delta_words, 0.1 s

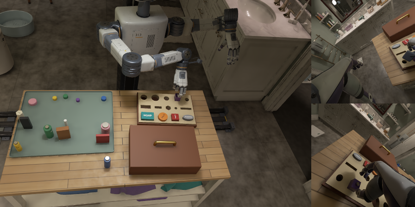R 305 1045 949, -1 100 -1, 6 0 -100, 41, tips 14 19 124, 24 75 125, 6 75 125, -10 42 60, -22 41 54. L 533 854 1085, 0 100 0, -34 0 94, 96, tips 15 12 123, 21 -106 124, 4 -106 125, -13 -107 122, -28 -104 102. Base. Camera 1153, 12 77 62, 99 -15 0

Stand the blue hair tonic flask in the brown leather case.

R left 17 up 28 near 21 ccw 1 open 1t500500500i500501500m500501500r500500504l501497504 L right 0
